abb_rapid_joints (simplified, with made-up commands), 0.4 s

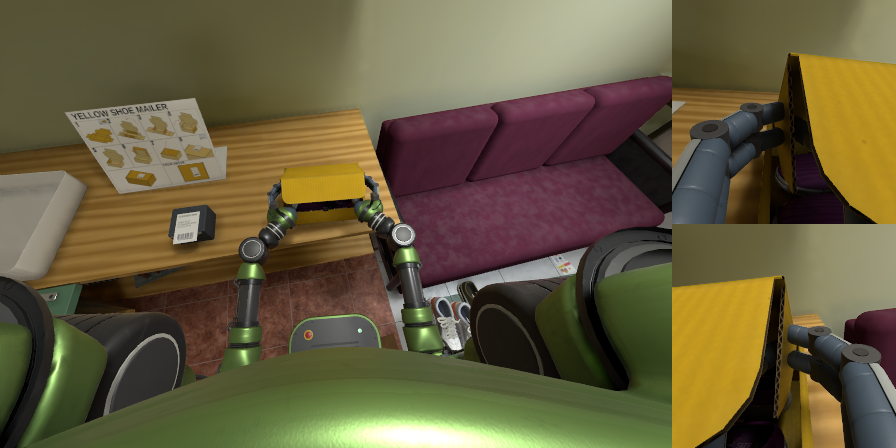R joints -1 -16 113 84 -45 9, 588 -125 161, 100 9 0, 9 -100 -1, 0, tips 0 -7 142, 12 9 146, -12 9 144. L joints -3 -18 115 83 -39 10, 581 130 161, 100 -3 0, -3 -100 1, 0, tips 0 10 143, 12 -6 145, -12 -6 143. Torso joints 588. Base. Camera 120 -5 775, 45 -4 -89, -8 -100 0
T_ROB_R: MoveAbsJ [-0.8,-16.1,113.1,84.5,-44.9,8.6], v10, fine, tool0;
T_ROB_R: g_MoveTo 0.0;
T_ROB_R: Set_thumb [0.0,-7.2,142.4];
T_ROB_R: Set_index [11.5,9.3,146.2];
T_ROB_R: Set_middle [-11.5,9.0,143.9];
T_ROB_L: MoveAbsJ [-2.8,-18.0,114.8,83.0,-39.3,9.7], v10, fine, tool0;
T_ROB_L: g_MoveTo 0.0;
T_ROB_L: Set_thumb [0.0,10.0,142.7];
T_ROB_L: Set_index [11.5,-6.1,144.9];
T_ROB_L: Set_middle [-11.5,-5.5,142.8];
Set_torso [587.7];
Set_base [0.0,0.0,0.0];

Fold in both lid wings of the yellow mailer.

T_ROB_R: MoveAbsJ [-0.8,-16.0,112.5,84.7,-45.5,7.9], v10, fine, tool0;
T_ROB_R: Set_thumb [0.0,-8.3,142.4];
T_ROB_R: Set_index [11.5,10.0,146.1];
T_ROB_R: Set_middle [-11.5,10.0,144.0];
T_ROB_L: MoveAbsJ [-2.9,-17.9,114.3,83.3,-39.6,9.0], v10, fine, tool0;
T_ROB_L: Set_thumb [0.0,1.7,138.6];
T_ROB_L: Set_index [11.5,15.3,133.3];
T_ROB_L: Set_middle [-11.5,-1.8,140.6];
Set_base [-0.1,-0.1,0.0];
